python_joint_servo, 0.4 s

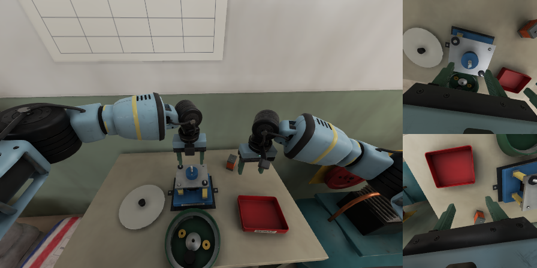R joints 86 44 -74 108 -98 99 62, 436 -206 203, 0 -1 -100, -1 100 -1, 70. L joints 108 13 -99 85 -83 83 -109, 475 21 223, 1 0 -100, 1 -100 0, 70. Torso joints 505. Base. Camera 117 -4 624, 80 -4 -60, -4 -100 0
right.servo_j([1.505, 0.764, -1.294, 1.891, -1.716, 1.727, 1.081])
right.gripper.move(0.070)
left.servo_j([1.887, 0.230, -1.737, 1.484, -1.441, 1.446, -1.898])
left.gripper.move(0.070)
torso.move(0.505)
base.move(0.000, 0.000, 0.000)

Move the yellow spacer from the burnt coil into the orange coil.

left.servo_j([1.812, 0.224, -1.780, 1.481, -1.508, 1.378, -1.886])
